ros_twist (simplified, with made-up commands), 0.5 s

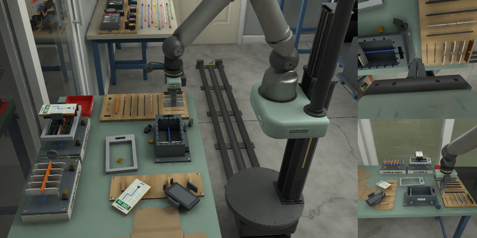R 498 155 945, 0 -1 -100, 0 -100 1, 2. Base. Camera 571 1276 1674, -7 -81 -58, -100 8 1

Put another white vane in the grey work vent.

twist: {linear: {x: 0.029, y: 0.205, z: 0.023}, angular: {x: 0.00, y: 0.00, z: 0.00}}
gripper: {position: 0.000}
cmd_vel: {linear: {x: 0.000, y: 0.000}, angular: {z: 0.000}}
